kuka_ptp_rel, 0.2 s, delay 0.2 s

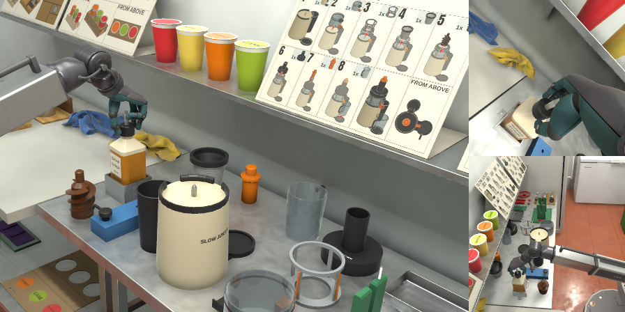R joints 10 107 208 5 -70 -8, 810 -104 193, 1 0 -100, 100 -4 1, 46, tips 15 17 122, 24 78 123, 6 78 123, -9 31 77, -18 32 68. Torso joints 457. Base. Camera -112 -1040 711, 77 49 -41, 56 -83 6

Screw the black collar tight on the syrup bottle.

PTP_REL {A1 1.82, A2 -0.67, A3 32.5, A4 9.10, A5 -9.34, A6 -19.76}
GRIP(46.0)
